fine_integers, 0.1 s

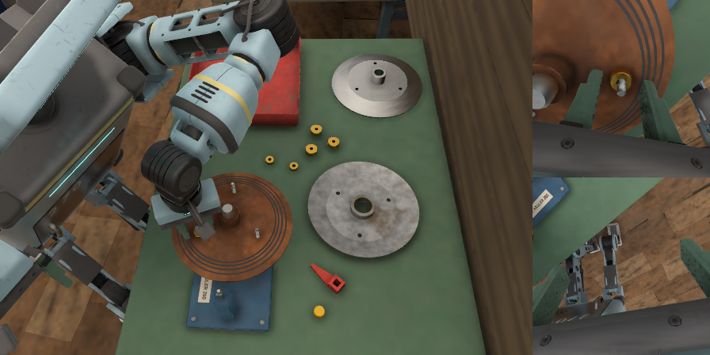R 355 -248 355, 0 0 -100, 0 -100 0, 110. L 374 27 140, 0 0 -100, -67 -74 0, 37. Base. Camera 712 -211 882, -31 45 -84, 87 49 -6
35459,-24758,35506,31412,-4,9,11000,37446,2746,14017,-29327,11219,73,3736,0,0,0

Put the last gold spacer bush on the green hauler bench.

35440,-24726,35517,31416,-3,10,11000,37423,2821,12992,-29366,11228,8,3736,4,5,-1
